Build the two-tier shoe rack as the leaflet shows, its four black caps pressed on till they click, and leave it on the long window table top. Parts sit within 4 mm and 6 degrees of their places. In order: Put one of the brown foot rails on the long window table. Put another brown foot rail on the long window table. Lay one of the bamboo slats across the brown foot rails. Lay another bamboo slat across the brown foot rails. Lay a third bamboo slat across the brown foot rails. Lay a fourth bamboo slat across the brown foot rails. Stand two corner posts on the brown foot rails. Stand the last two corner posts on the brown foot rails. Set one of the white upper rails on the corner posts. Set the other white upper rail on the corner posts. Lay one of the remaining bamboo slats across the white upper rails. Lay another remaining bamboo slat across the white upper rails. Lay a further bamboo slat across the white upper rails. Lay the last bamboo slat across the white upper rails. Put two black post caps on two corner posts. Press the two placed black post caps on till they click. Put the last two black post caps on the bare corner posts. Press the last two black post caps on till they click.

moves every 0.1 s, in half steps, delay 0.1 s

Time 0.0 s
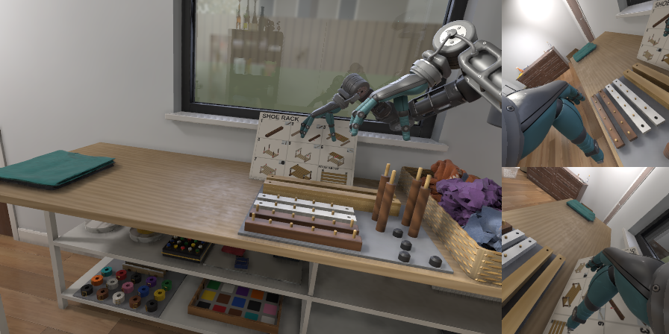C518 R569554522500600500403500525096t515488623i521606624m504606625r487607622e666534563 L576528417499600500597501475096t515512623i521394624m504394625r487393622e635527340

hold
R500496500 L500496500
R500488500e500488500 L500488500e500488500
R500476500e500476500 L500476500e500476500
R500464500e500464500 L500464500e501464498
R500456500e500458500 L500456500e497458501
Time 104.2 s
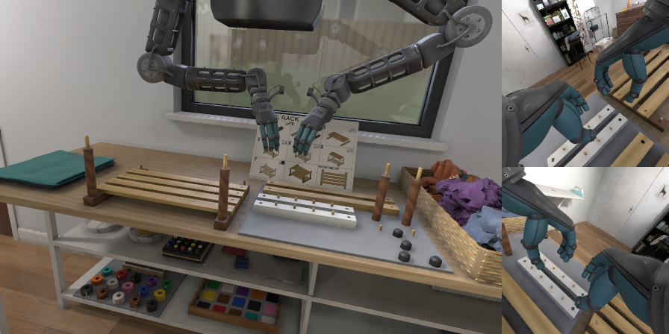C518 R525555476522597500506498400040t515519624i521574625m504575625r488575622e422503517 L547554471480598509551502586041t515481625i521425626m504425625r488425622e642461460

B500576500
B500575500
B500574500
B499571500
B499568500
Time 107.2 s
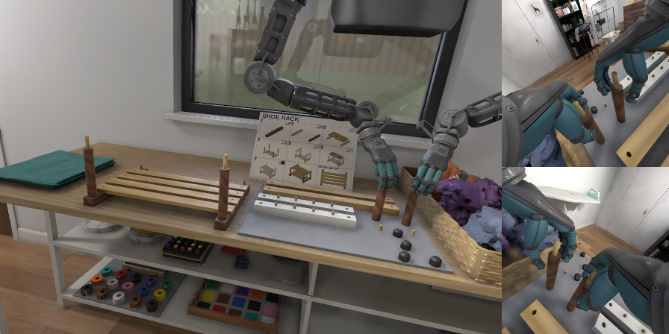C518 R608573456522597500505498400040t515519624i521574625m504575625r488575622e508504495 L629572451480598510552502586041t515481625i521425626m504425625r488425622e720472441

hold
R498500499
R497500501
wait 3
Rt500505500i500495500m500496500r500494500 Lt500493500i500506500m500505500r500505500
hold
Ri500495500m500496500r500494500 Lt500493500i500507500m500505500r500505500
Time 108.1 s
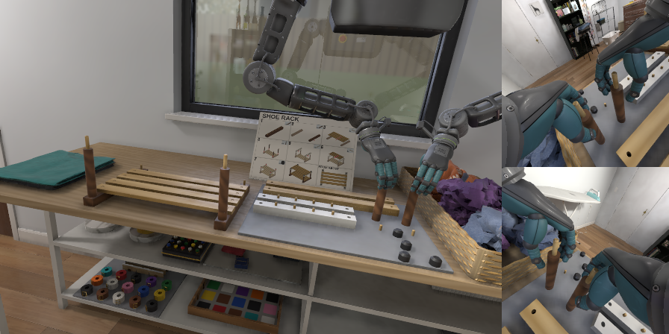C518 R608573456522597500505498400035t515522624i521572625m504572625r488571622e507504495 L629572451480598510552502586034t515478625i521429626m504428626r488428622e720472441

Rt500504500i500495500m500496500r500494500 Lt500494500i500507500m500505500r500505500
Ri500495500m500496500r500494500 Lt500495500i500507500m500505500r500505500
Rt500504500i500495500m500496500r500494500 Lt500495500i500507500m500505500r500505500
Rt500504500i500495500m500496500r500494500 Lt500500499i500501499m500506500r500505500
Rt500504500i500495500m500496500r500494500 Lm500506500r500505500
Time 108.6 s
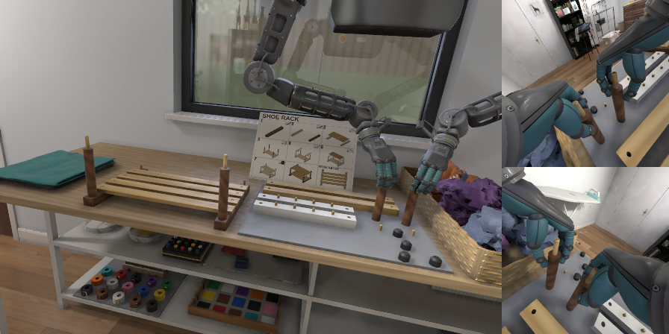C518 R608573456522597500505498400024t515527624i521565626m504566625r488562622e507504495 L629572451480598510552502586021t515472625i521436627m504436626r488436622e720472441

Rt500499500i500500499m500496500r500494500 Lm500503500r500506500
Ri500501499m500496500r500494500 Lt501491498i499506499m500500499r500506500
Rm500495500r500494499 Lt501485497i499509498m500500498
Rt500507499i500496500m500501500r500502499 Lt501488498i500507499m500501499
Rt500513497i499493499m500501499 Lt501488498i500508498m500503499
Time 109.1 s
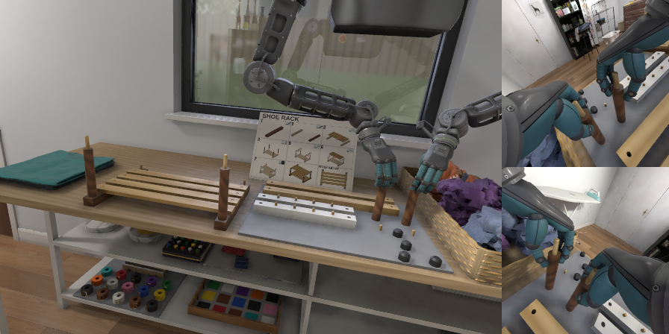C518 R608573456522597500505498400022t515525625i521564625m504561626r488553622e507504495 L629572451480598509552502586019t515471624i521437626m504437625r488444622e720472441

Rt500509498i500496499 Lt501490498i500509498
Rt501508498i500495499m500498499
Rt501508498i500494498m500496499
Ri499493498 Lt501489497
Rt501509498
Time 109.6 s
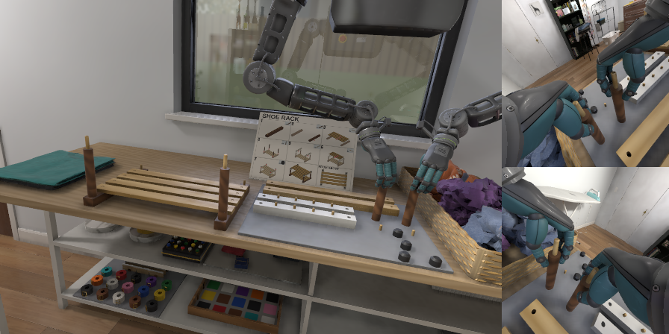C518 R608573456522597500505498400020t515529624i522563625m504563625r488557621e507504495 L629572451480598510552502586019t515471625i522437626m504437625r488444622e720472441

R500490500 L500492500t501488497i499509497
R500474500 L500476500
R500458500t501510498 L499458502
R500448500 L499448502
R500450500t502512497i500493498 L500450500t502487497i499510497m501504499
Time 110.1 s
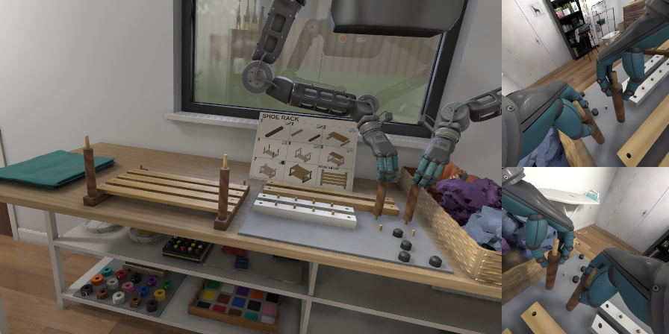C518 R608567456522597500505498400019t515528624i521563625m504563625r488557621e506503496 L629566451480598510552502586019t514471625i522437626m504437625r488444622e721469441

R500460500t502513497i500492498e493498496 L500460500t502485496i499511497
R500476500e494498494 L500476500
L500490500m500504498
Rt501512497m500496498
hold
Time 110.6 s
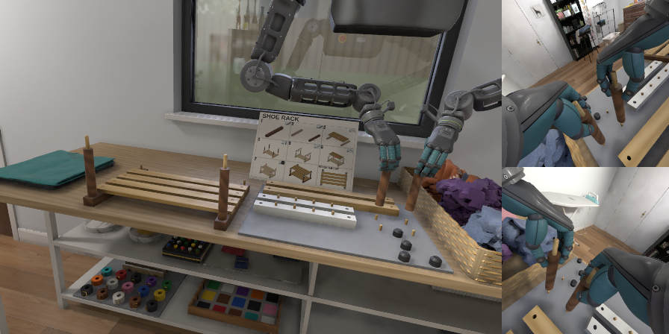C518 R607560456522597500505498400019t515529624i522563626m504563625r488557621e505503496 L629559451480598510552502586019t514471625i522437626m504437625r488444622e724464441

hold
B500498500
B500492500
B500484500
B500475500
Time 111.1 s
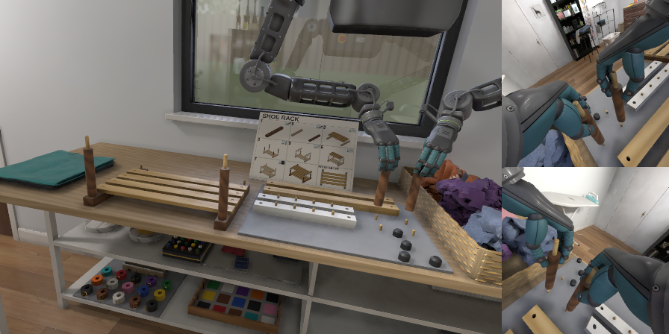C518 R605560457522597500505498400019t515529624i522563626m504563625r488557621e502503497 L627559451480598509552502586019t514471625i522437626m504437625r488444622e721464441

B501467500
B501460500
B500453500
Lt503485496 B500446500
B500440500
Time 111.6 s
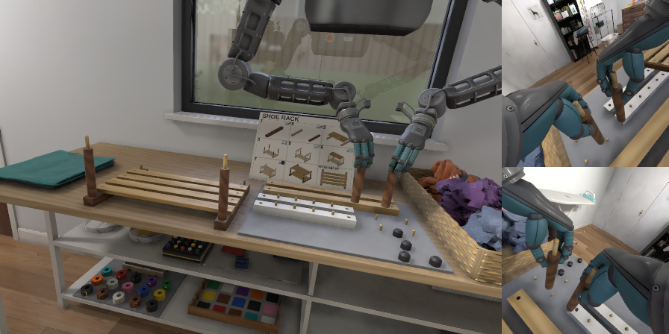C518 R587560461522597500505499400019t515529624i522563626m504563625r488557621e487503501 L609559456480598510552502586019t514471625i522437626m504437625r488444622e706464445

B500435500
B501431500
Ri499491497 B501428500
B500426500
B500425500
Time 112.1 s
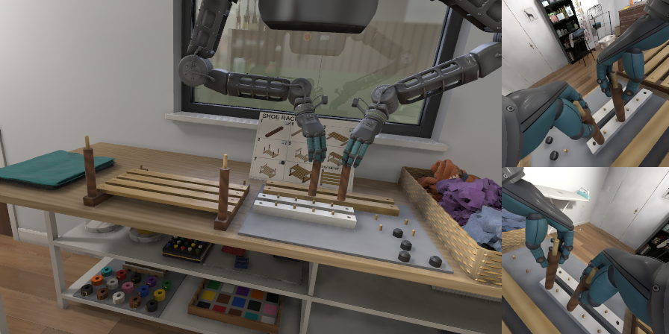C518 R553560469522598500505498400019t515529624i521563625m504563625r488557621e454503508 L575559464480598509552502586019t515471625i522437626m504438625r488444622e673464453

B501425500
B501426500
Li499512496m500503499 B501427500
B500430500
B500434500
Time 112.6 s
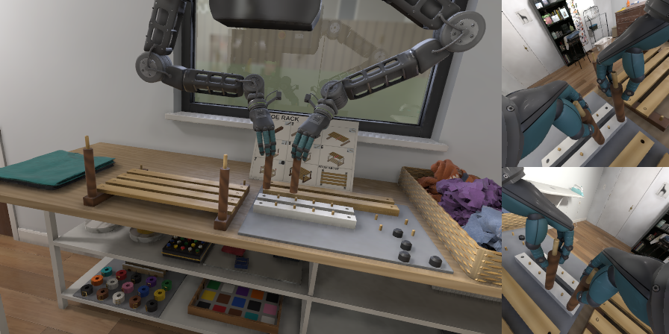C518 R516560478522597500505498400019t515529624i521563625m504563625r488557621e417503517 L538559473480598510552502586019t515471625i522438626m504438625r488444622e636464462

B501440500
L501498498 B501445500
B500451500
B500458500
B500466500
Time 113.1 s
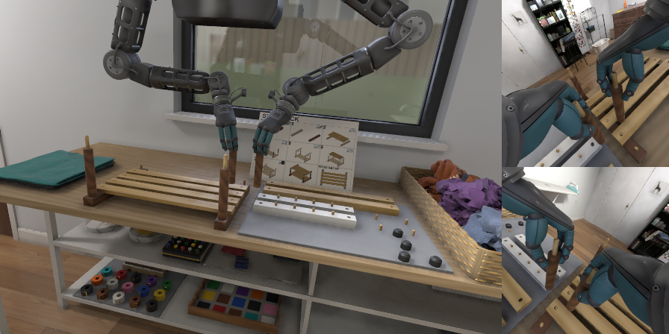C518 R486560486522598500505499400019t515529624i521563625m504563625r488557621e384503526 L507559480480598510552502586019t515471625i522438626m504438625r488444622e603464470

B500474500
B500482500
B500490500
hold
hold
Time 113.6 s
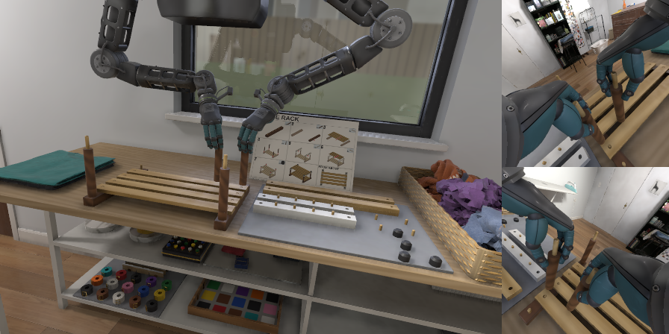C518 R478560488522597500505498400019t515529624i521563625m504563625r488557621e375503528 L499559482480598509552502586019t515471625i522438626m504438625r488444622e595464472

hold
hold
R496500503
R478498511 L500498504
R456498522 L500498512
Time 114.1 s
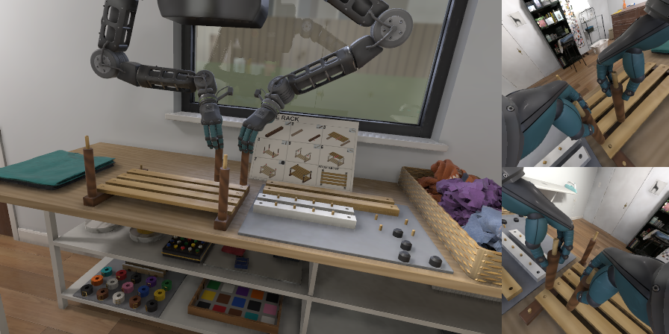C518 R478560488522597500505498400019t515529624i521563625m504563625r488557621e375503528 L500559482480598509552502586019t515471625i522438626m504438625r488444622e595464472

R429498534 L499498518
R412498543e418454521 L501498519
R402498549e411442520 L502498522
R401498548 L501498523
R401498548 L503498527
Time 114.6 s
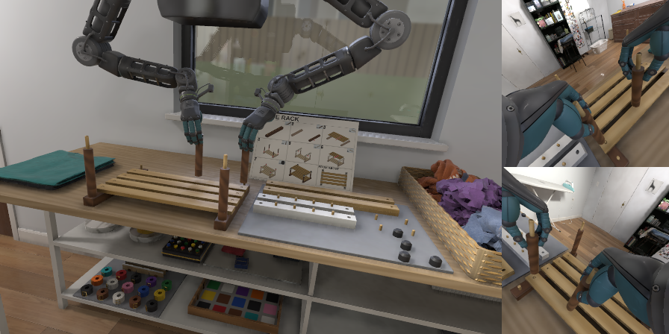C518 R455559499522597500505498400019t515529624i521563625m504563625r488557621e354490534 L500559487480598509552502586019t515471625i522438626m504438625r488444622e595465474

R401500548502500501500 L502498529
R401498548 L501498530
R401498548e437416511 L501498530
R401498548e442416507 L502498529
R401498546e450416504 L503498524
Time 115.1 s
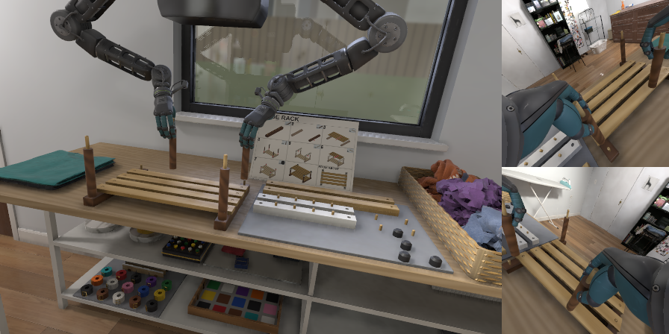C518 R432559510522598500506499400019t515529624i521563625m504563625r488557621e340473538 L501558494480598510552502586019t515471625i522438626m504438625r488444622e594466476

R402498549 L504500523
R402498549 L503500520
R406500546 L501504514
R413500541 L500504512
R435506531 L501506507t503486497m501502500
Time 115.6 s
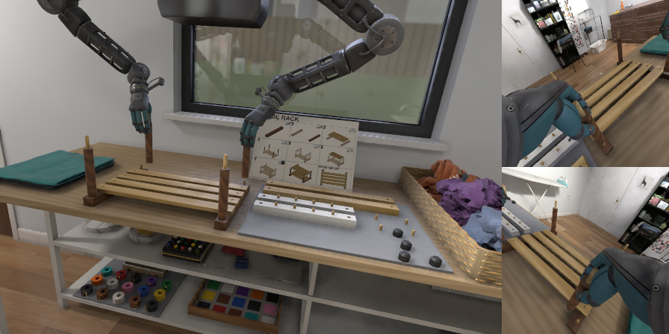C518 R407558522522598500506499400019t515529624i521563625m504563625r488557621e329452539 L501559499480598509552502586019t515471625i522438626m504438625r488444622e594467478

R460512519 L503506504
R484510509 L502504501
hold
hold
hold
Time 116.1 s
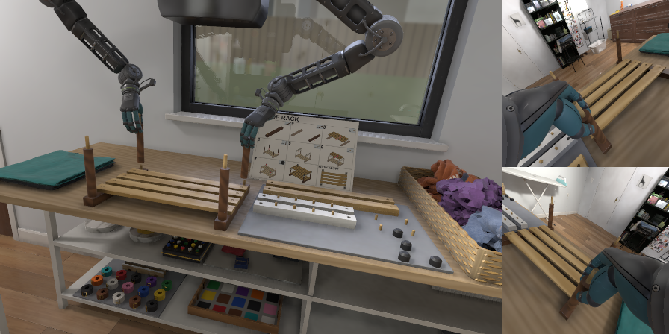C518 R400560525522598500506499400019t515529624i521563625m504563625r488557621e327446539 L501559500480598509552502586019t515472625i522438626m505437626r488444622e593468479

hold
hold
R501500498
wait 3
R500502500t500511497i499490497m501497499 L500502500
R500504500 L503504499
R500506500 L504506497
R500508500 L504506497
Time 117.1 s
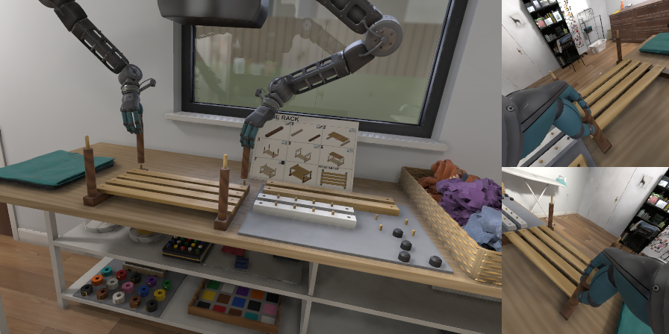C518 R400560525522598500506499400019t514529624i521563625m505563625r488557621e328447539 L501560500480598510552502586019t515472625i522438626m505437626r488444622e593468479

R500510500 L504508497
R500510500 L503508499
R500510500t502512497i499491497m500497499 L500510500
R500510500 L500510500
R500510500 L500512500
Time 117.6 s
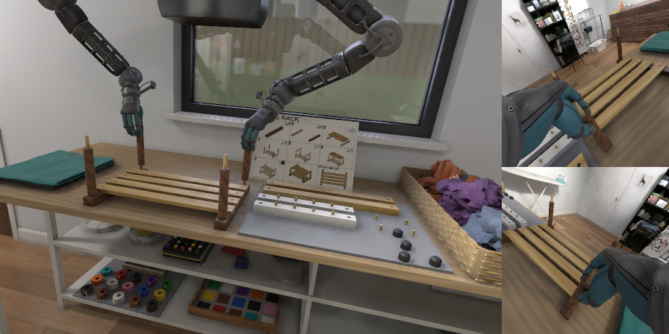C518 R400563525522598500505499400019t514528624i521562625m505563625r488557621e328449539 L502562500480598509552502586019t515472625i522438626m505437626r488444622e593469479

R500510500 L500510500
R500510500 L500510500
R500510500 L500510500
R500510500 L500512500
R500510500 L500510500t501486496
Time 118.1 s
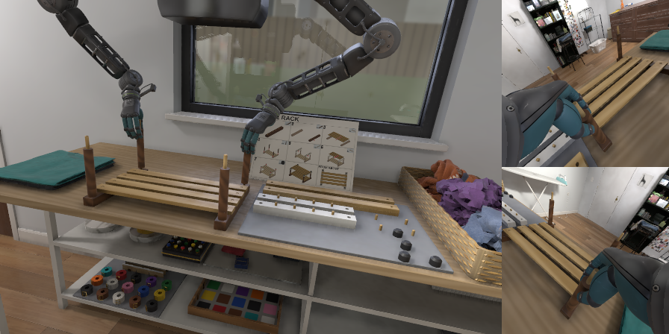C518 R400566525522598500506499400019t514528624i521562625m505563625r488557621e329451539 L502565500480598509552502586019t515472625i522438626m505437626r488444622e592470479

R500510500 L500510500
R500512500 L500510500
L500508500
R500504500
hold
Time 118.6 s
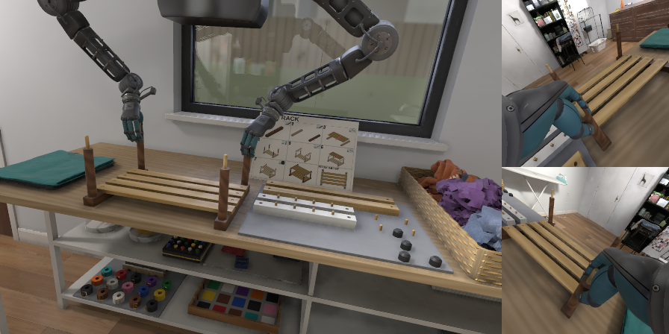C518 R400568525522598500506499400019t514528624i521562625m505563625r488557621e329453539 L502567500480598510552502586019t515471625i522438626m505437626r488444622e592471480

L500502500
Rt503512497
Rt501506499i500495499m500499500 Lt501493498i499506498m500501499
Rt499500500i500499500m500501500 Lt500500501i500500501m500500501
Rt499498500i500502500m500502500r500502500 Lt500502500i500498500m500498500r500498500
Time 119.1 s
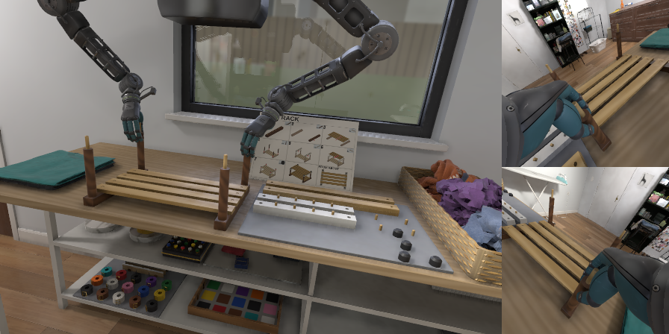C518 R400568525522598500506499400020t515528625i521563625m504563625r488557621e329453539 L502567500480598510552502586020t515472625i522437626m505437626r488444622e591471480

Rt500496500i500504500m500504500r500505500 Lt500504500i500496500m500496500r500495500
Rt500491500i500511500m500510500r500517500 Lt500509499i500489499m500490499r500484500
Rt501489500i500513500m500512500r500515500 Lt500512499i499485499m500487499
R500500500t501493500i500509500r500513500 Lt500508499i499490499r500488500
Lr500491500
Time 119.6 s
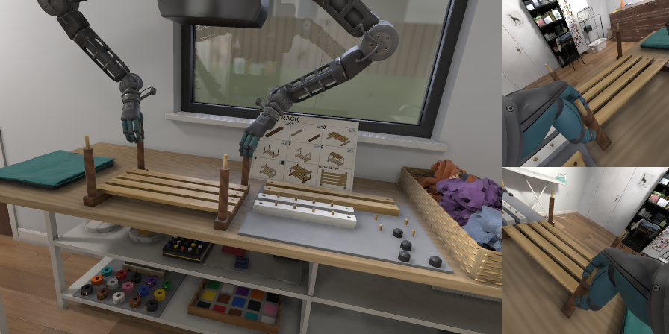C518 R400568525522598500506499400042t515518625i521575625m504575625r488573621e330453539 L502568500480598510552502586043t514483624i521424626m504425625r488429622e591472480

Lt501500500
hold
R500486500r500501500 L500492500i500501500
R500464500 L500478500
R512452491502502501500 L502462496
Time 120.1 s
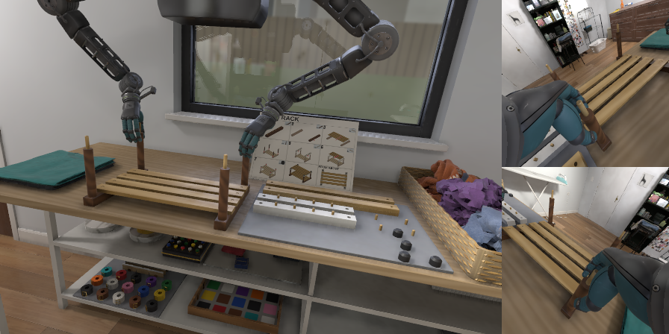C518 R400567525522598500506499400046t515516625i521577625m504577625r488577621e329453539 L502567500480598509552502586047t515484624i521423625m504422625r488422622e592471480

R537456470501504503500 L503450490501498498500
R562480450500508504500 L510458474499494497500
R577510439501510507500 L517482452497490494500
R581532435500510509500e540600490 L520510438496488491500
R582540433500510509500e550608484 L520532438496486491500
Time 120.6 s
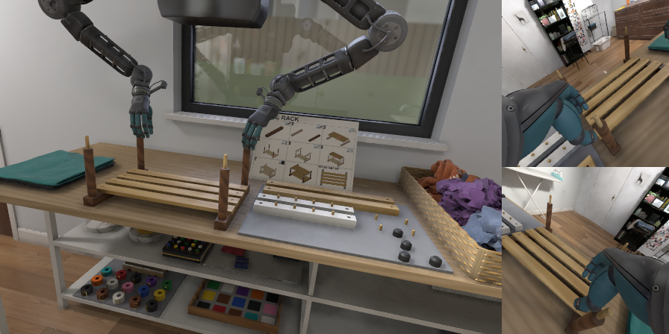C518 R412562515518598500500500400046t515516625i521577625m504577625r488578621e331456539 L505559493483598508547501588046t515484624i521423625m504422625r488422622e595465477

R582542433501510507500 L518546442496488491500
R581542435501510507500 L518552446496488491500e487520486
R581540432501510507500 L517552448498488492500
R580540434501510507500 L517552448498488492500
R581542435501510507500 L517552448498490492500
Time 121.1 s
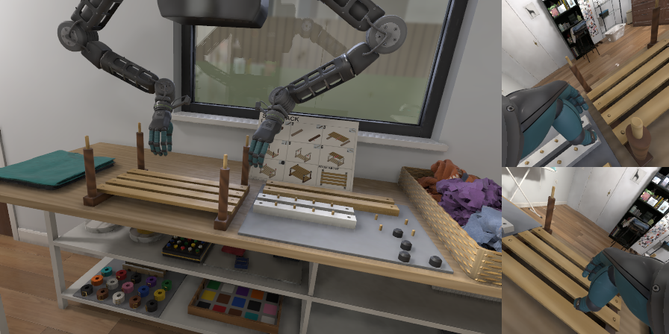C518 R433572498511599499491500400046t515516625i521577625m504577625r488578621e346482535 L510571478490599504537501593046t515484624i521423625m504422625r488422622e593468474

R581542435500510509500e594576467 L517552448496490491500
R582542433500510509500e596568462 L517552448495490493500
R581540432501510507500e601560462 L516550450497488494500
R578540438501510507500e601550466 L516546454498490492500
R574538440501510507500e599540465 L513540459498492495500
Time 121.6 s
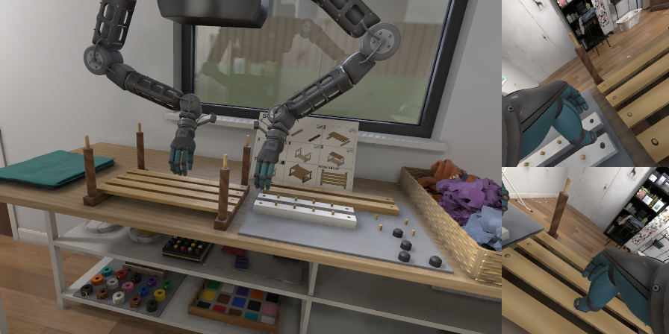C518 R454583481504600499482499402046t515516625i521577625m504577625r488578621e370501527 L514584465496600500528501596046t515484624i521423625m504422625r488422622e589474473

R562532450502508505500e586528468 L508532468497494496500
R546524462500506504500 L507524479499496497500
R525516480 L503516490499498497500
hold
R501502498
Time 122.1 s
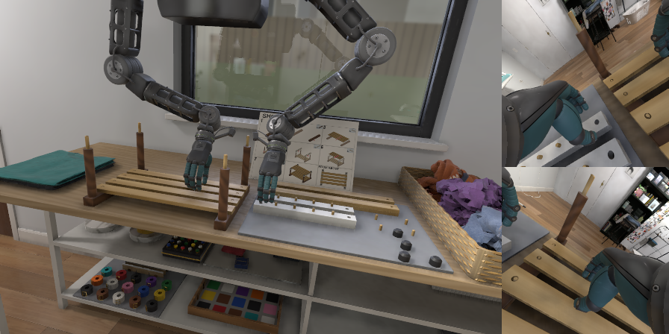C518 R466590471500600499476499403046t515516625i521577625m504577625r488578621e390507521 L517591459500600499525501597046t515484624i521423625m504422625r488422622e586478472

hold
hold
hold
B500501500
B500507500
B500519500
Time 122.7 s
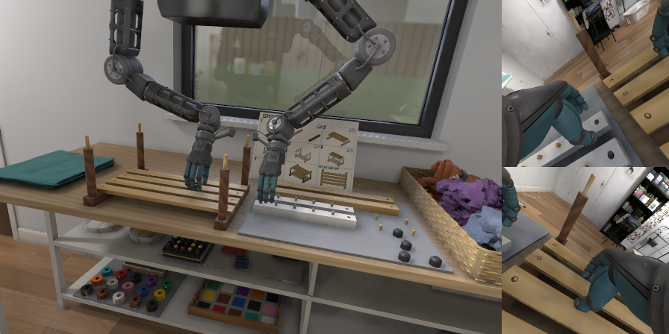C518 R466590471500600499476499403046t515516625i521577625m504577625r488578621e390507520 L517590459500600499525501597046t515484624i521423625m504422625r488422622e586478472

B500534500
B500547500
B500557499
B499563499
B499566499
